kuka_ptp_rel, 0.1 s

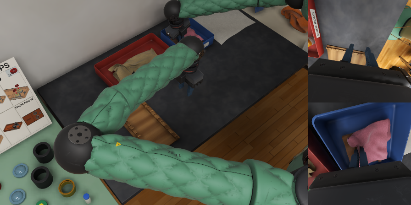R joints 89 24 -102 76 82 -90 52, 923 -132 32, 0 -28 -96, 0 -96 28, 5. L joints 103 45 -104 125 94 -81 -11, 617 126 153, 0 0 -100, -100 0 0, 36. Torso joints 674. Base. Camera 106 683 1091, 46 -37 -81, -62 -78 0

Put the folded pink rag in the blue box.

R: PTP_REL {A1 0.06, A2 -0.14, A3 0.08, A4 -0.11, A5 0.08, A6 -0.16, A7 -0.05}
R: GRIP(23.8)
